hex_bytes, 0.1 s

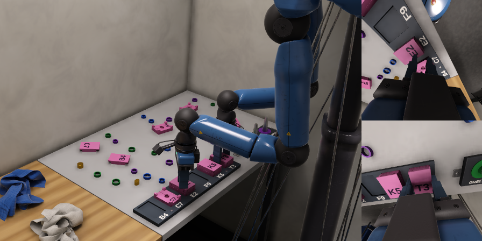R 198 929 1514, 0 100 0, 62 0 78, 49. L 54 899 1298, 0 100 0, 11 0 -99, 25. Base. Camera 966, 2 46 89, 100 -5 0

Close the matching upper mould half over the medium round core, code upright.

8007FF7E880A7F880350D800800800800800800BBC800800800
